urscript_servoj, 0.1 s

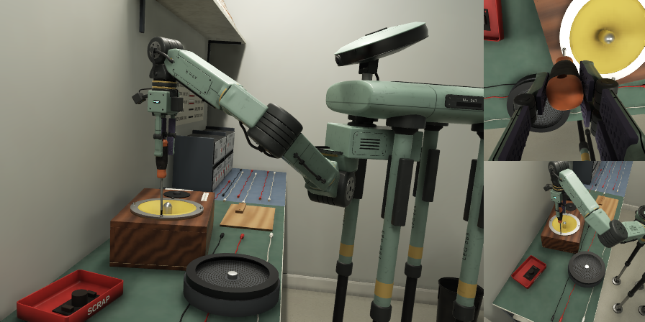R joints -52 115 65 83 65 115 -23, 704 41 318, 0 0 -100, -34 -94 0, 31. Torso joints 612. Base. Camera 615 1114 462, -11 -98 -15, -99 10 7
servoj([-0.9092, 2.0062, 1.1342, 1.4543, 1.1420, 2.0155, -0.3936])
rq_move(189)
set_torso([0.612])
set_base([0.000, 0.000, 0.0000])

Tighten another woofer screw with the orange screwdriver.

servoj([-0.9049, 1.9975, 1.1270, 1.4556, 1.1507, 2.0227, 0.1428])
rq_move(255)
set_torso([0.611])
set_base([0.000, 0.000, 0.0002])
